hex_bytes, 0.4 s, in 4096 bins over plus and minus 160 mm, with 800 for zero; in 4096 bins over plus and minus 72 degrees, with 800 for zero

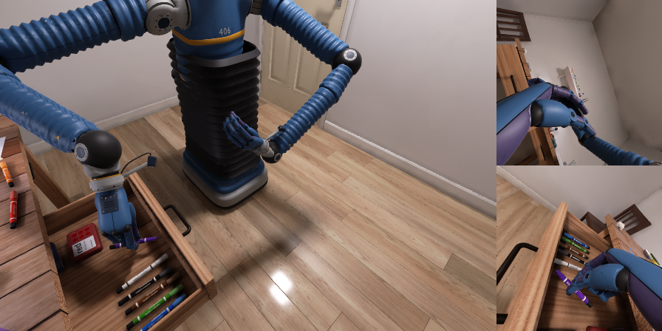R -282 533 306, -1 100 1, 30 1 -95, 0, tips 16 36 144, 15 55 142, 6 37 67, -9 36 57. L -54 419 691, -66 -69 30, 19 24 95, 28, tips 14 -20 144, 23 -63 142, 6 -63 142, -10 -63 137. Camera 583, 0 68 73, 100 0 0

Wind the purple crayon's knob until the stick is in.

81180B96A8008007FFFFF8008008008008008008008008008008008008028017FF800800800C26800800800800800800800800800800800800
